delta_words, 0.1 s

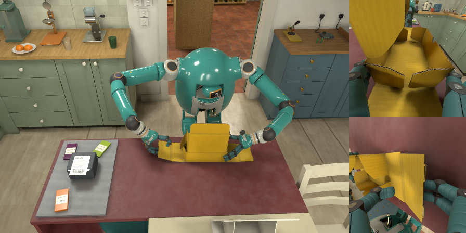R -50 1079 1014, 65 76 -1, -76 65 -1, 43, tips 0 -31 130, 12 29 131, -12 29 131. L 265 1068 1019, -93 38 -1, -1 -1 100, 126, tips 0 81 143, 12 -78 145, -12 -80 144. Base. Camera 1113, 0 64 76, 100 0 0

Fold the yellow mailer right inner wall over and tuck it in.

R right 4 up 5 near 1 tipright 5 open 1t500500500i500501500m500501500 L right 0t500496502i500505502m500501501 B500500500
